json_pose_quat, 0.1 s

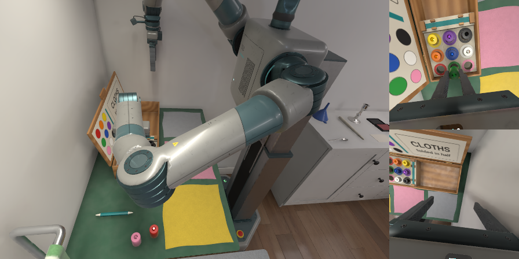R 471 -376 1127, 0 0 -100, 0 -100 0, 128. L 536 71 909, 0 0 -100, -100 0 0, 30. Camera 429 639 1546, -17 -74 -65, -98 13 12
{"right": {"position": [0.471, -0.376, 1.127], "rotation": [0.001, 1.000, 0.000, -0.001], "gripper": 0.128}, "left": {"position": [0.536, 0.071, 0.909], "rotation": [0.001, 0.707, -0.707, -0.001], "gripper": 0.030}}

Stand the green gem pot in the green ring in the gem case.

{"right": {"position": [0.471, -0.375, 1.127], "rotation": [0.000, 1.000, 0.000, -0.001]}, "left": {"position": [0.535, 0.068, 0.892], "rotation": [0.002, 0.707, -0.707, 0.002], "gripper": 0.024}}
